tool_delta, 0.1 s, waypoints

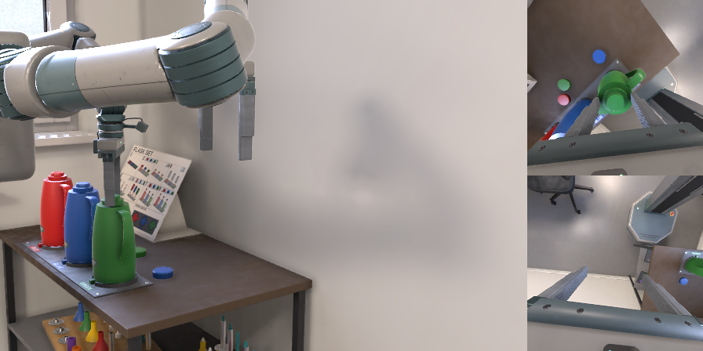R -70 181 1211, 0 100 0, -58 0 82, 128. L -396 390 1678, 0 100 0, 4 0 -100, 73. Base. Camera 626, 0 19 98, 100 -2 0

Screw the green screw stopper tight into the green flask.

R500499500500500500500 L500500500500500411500 B500500500
